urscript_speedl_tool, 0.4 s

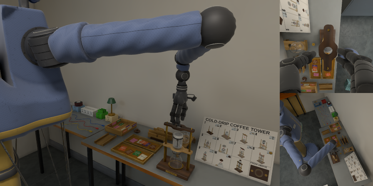R 240 410 991, 1 100 1, -59 1 -81, 63, tips 0 -43 176, 15 43 178, -15 42 178. Base. Camera 735, 1 25 97, 100 -2 0

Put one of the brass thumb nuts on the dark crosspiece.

speedl(in_tool([-0.083, -0.148, -0.055, 0.56, 0.04, 1.13]), a=5)
rq_move(179)
set_thumb([0.000, 0.022, -0.002])
set_index([0.000, -0.020, -0.002])
set_middle([0.000, -0.017, -0.002])
set_base([0.000, 0.000, 0.000])
